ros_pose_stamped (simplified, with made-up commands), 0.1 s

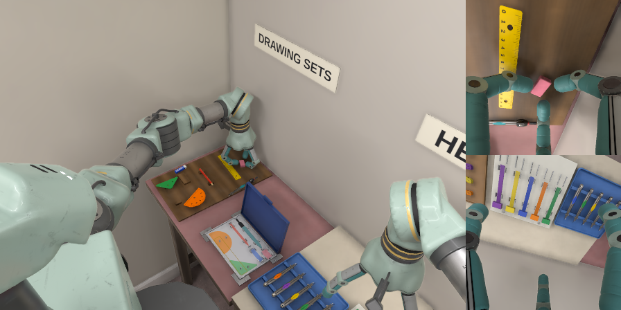R 483 9 895, 0 0 -100, 0 100 0, 142, tips 0 -82 147, 71 41 147, -71 41 147. L 511 614 690, 6 -2 -100, 66 75 3, 30, tips 0 23 133, 20 -11 132, -20 -11 132. Base. Camera 139 -168 1505, 29 68 -67, 91 -41 -2
right_pose: {position: {x: 0.4825, y: 0.0087, z: 0.8947}, orientation: {x: 0.000, y: -1.000, z: 0.001, w: 0.001}}
right_gripper: {position: 0.1421}
right_thumb: {thumb_x: 0.0000, thumb_y: -0.0818, thumb_z: 0.1467}
right_index: {index_x: 0.0707, index_y: 0.0408, index_z: 0.1467}
right_middle: {middle_x: -0.0707, middle_y: 0.0408, middle_z: 0.1467}
left_pose: {position: {x: 0.5114, y: 0.6137, z: 0.6897}, orientation: {x: 0.356, y: 0.934, z: 0.004, w: 0.032}}
left_gripper: {position: 0.0303}
left_thumb: {thumb_x: 0.0000, thumb_y: 0.0235, thumb_z: 0.1326}
left_index: {index_x: 0.0197, index_y: -0.0113, index_z: 0.1320}
left_middle: {middle_x: -0.0204, middle_y: -0.0114, middle_z: 0.1322}
base: {forward: 0.0000, left: 0.0000, turn_left: 0.000}

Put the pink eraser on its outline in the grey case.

right_pose: {position: {x: 0.4824, y: 0.0087, z: 0.8948}, orientation: {x: 0.000, y: -1.000, z: 0.001, w: 0.001}}
left_pose: {position: {x: 0.5114, y: 0.6135, z: 0.6845}, orientation: {x: 0.356, y: 0.934, z: 0.004, w: 0.033}}
left_gripper: {position: 0.0308}
left_thumb: {thumb_x: 0.0000, thumb_y: 0.0237, thumb_z: 0.1323}
left_index: {index_x: 0.0199, index_y: -0.0116, index_z: 0.1322}
left_middle: {middle_x: -0.0207, middle_y: -0.0114, middle_z: 0.1323}
base: {forward: 0.0001, left: -0.0002, turn_left: 0.000}
